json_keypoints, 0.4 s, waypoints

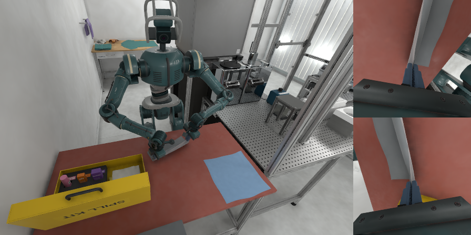R 433 -169 62, -28 -9 -96, 91 30 -29, 3. L 356 74 64, -27 -9 -96, -91 -29 28, 3. Base. Camera 1076 -289 843, -75 29 -60, 33 94 4
{"right": {"points": [466.3, -158.4, 176.3, 422.5, -172.5, 64.9, 443.2, -165.8, 58.3]}, "left": {"points": [388.0, 84.9, 178.8, 345.7, 70.3, 66.9, 366.4, 77.0, 60.5]}, "base": [0.0, 0.0, 0.000]}

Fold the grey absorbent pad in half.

{"right": {"points": [503.1, -146.5, 146.2, 453.7, -162.6, 37.4, 475.2, -155.6, 29.2]}, "left": {"points": [425.4, 96.2, 148.8, 376.2, 79.7, 40.0, 398.3, 86.9, 31.7]}, "base": [0.0, -0.1, 0.000]}
